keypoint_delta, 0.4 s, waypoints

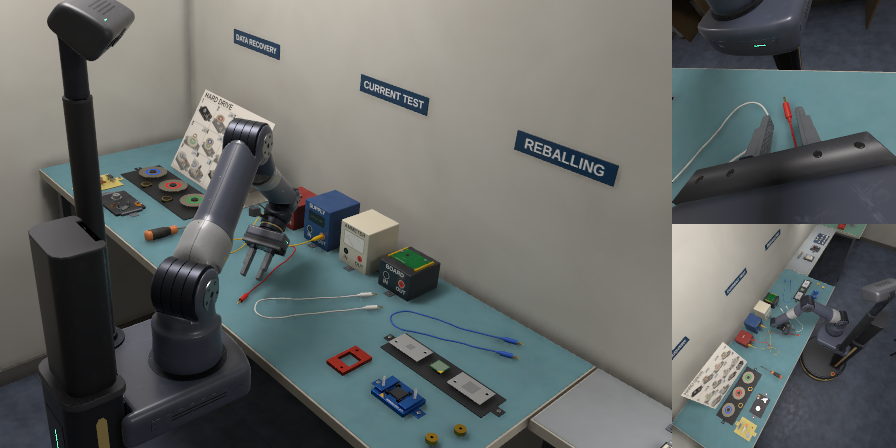R -155 958 1548, -31 65 -69, -91 0 41, 34. Base. Camera 1018, 3 46 89, 100 -6 0

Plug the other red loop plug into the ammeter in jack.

R483546467502499500501499499 B500500500
